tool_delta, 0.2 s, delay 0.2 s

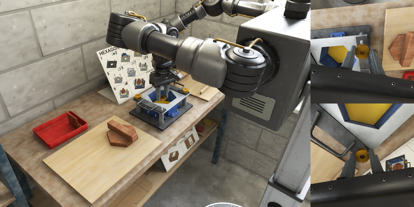R 51 664 1204, 0 100 1, -96 0 -28, 31. L 40 616 954, 0 100 0, -84 0 -55, 31. Camera 786, 1 57 82, 100 -1 0

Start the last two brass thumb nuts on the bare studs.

R500500501500501500469 L498500519500500500469
